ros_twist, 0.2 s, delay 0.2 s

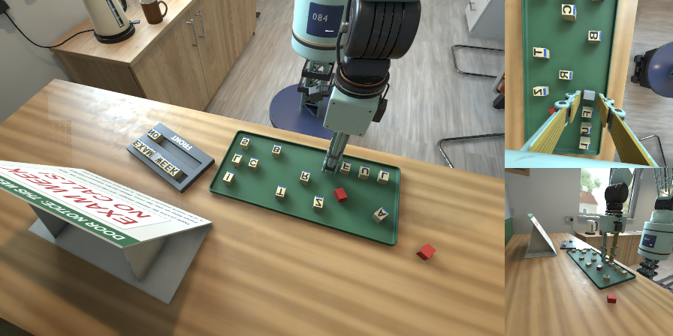R 749 145 41, -1 0 -100, -100 5 1, 44. Camera 1179 107 592, -51 -23 -83, -33 94 -5

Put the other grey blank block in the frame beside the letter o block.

twist: {linear: {x: 0.000, y: 0.000, z: 0.000}, angular: {x: -0.01, y: -0.01, z: 0.00}}
gripper: {position: 0.044}
